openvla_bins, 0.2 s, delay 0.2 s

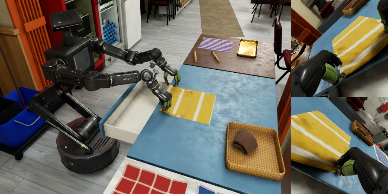R 113 57 1371, 3 82 57, 92 20 -34, 0, tips 15 40 125, 22 51 126, 5 50 125, -12 47 122, -28 49 109. L 168 -84 1539, 10 82 56, -92 -14 36, 30, tips 15 -25 124, 21 -69 125, 4 -71 125, -13 -72 121, -27 -74 109. Base. Camera 1661, -3 -82 -58

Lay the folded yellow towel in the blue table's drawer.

128 128 128 128 128 128 0 128 128 128 128 128 128 128 128 128 128 128 128 128 128 128 128 132 131 128 128 128 91 128 128 128 128 128 128 128 128 128 128 128 128 128 128 128 128 128 128
